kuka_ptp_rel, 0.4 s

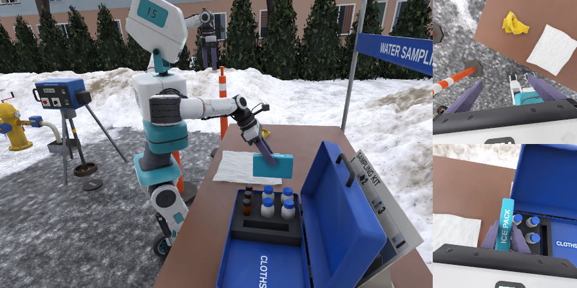R joints 55 115 -59 138 -112 64 -110, 349 -495 193, 44 -29 -85, -56 -83 -1, 32. L joints 157 33 -125 87 142 -104 42, 386 213 465, 0 0 -100, 0 -100 0, 128. Torso joints 389. Base. Camera -166 -1213 667, 34 85 -42, 92 -39 -5

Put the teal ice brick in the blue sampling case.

R: PTP_REL {A1 2.13, A2 15.02, A3 -9.41, A4 -2.11, A5 5.87, A6 -13.67, A7 -14.42}
R: GRIP(25.9)
L: PTP_REL {A1 -0.03, A2 0.00, A3 0.00, A4 -0.05, A5 -0.01, A6 -0.02, A7 -0.04}
